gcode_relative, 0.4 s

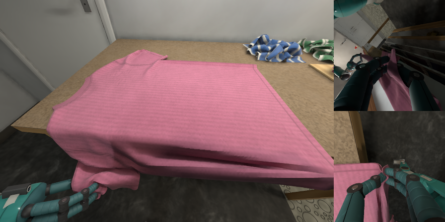R 237 -292 827, -9 -1 -100, -100 0 9, 0, tips 0 -14 143, 12 -2 144, -12 -2 142. L 199 195 712, 34 -87 -36, 66 49 -57, 0, tips 0 7 146, 12 -8 148, -12 -4 148. Base. Head 6 49. Camera 186 8 1040, 66 7 -75, 10 -100 0

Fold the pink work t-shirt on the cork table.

T1 G91 G1 X1.4 Y0.2 Z1.3
T2 G91 G1 X-13.3 Y2.3 Z41.1 A-0.7 B14.3 C3.8 S0.3
